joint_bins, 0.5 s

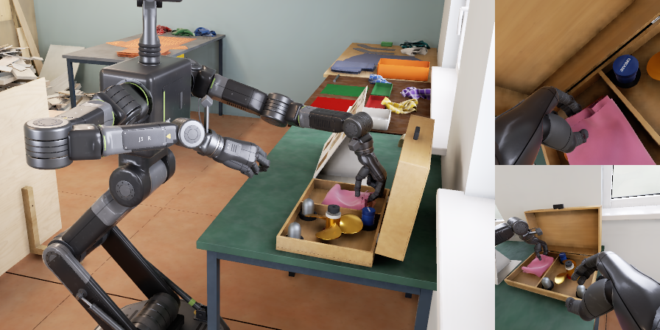R joints 142 87 -141 135 79 -29 68, 392 -197 1041, 6 71 -70, 100 -1 8, 30, tips 15 25 124, 23 70 126, 6 69 125, -10 40 66, -22 39 60. L joints 73 11 -57 44 48 -76 23, 653 137 855, -31 2 -95, -95 5 31, 17, tips 15 -30 124, 24 -63 125, 6 -63 125, -10 -40 66, -21 -39 60. Torso joints 283. Base. Camera 785 -1477 1556, -28 89 -36, 95 31 2

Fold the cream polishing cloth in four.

128 128 128 128 128 128 128 78 128 128 128 128 128 128 128 128 128 128 128 128 128 128 128 120 138 127 151 115 144 141 46 128 128 128 128 128 128 128 128 128 128 128 128 128 128 128 128 128 128 128
